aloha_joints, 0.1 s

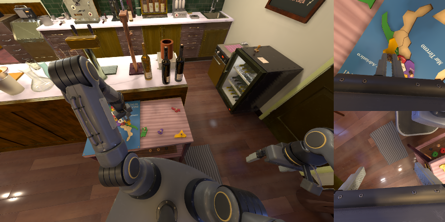R joints -5 -21 -16 126 -27 72 -2, 236 -330 287, 0 0 -100, 0 100 0, 110. L joints 16 32 -23 108 -9 31 31, 373 419 75, 0 0 -100, -85 52 0, 10. Torso joints 494. Base. Camera 42 21 766, 56 16 -81, 28 -96 0
[0.285, 0.551, -0.393, 1.891, -0.163, 0.539, 0.549, 0.09, -0.095, -0.371, -0.281, 2.208, -0.469, 1.264, -0.032, 1.00, 0.494, 0.000, 0.000, 0.000]

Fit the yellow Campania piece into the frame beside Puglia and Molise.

[0.373, 0.525, -0.397, 1.930, -0.144, 0.498, 0.497, 0.06, -0.095, -0.371, -0.281, 2.208, -0.470, 1.264, -0.032, 1.00, 0.494, 0.000, 0.000, 0.000]
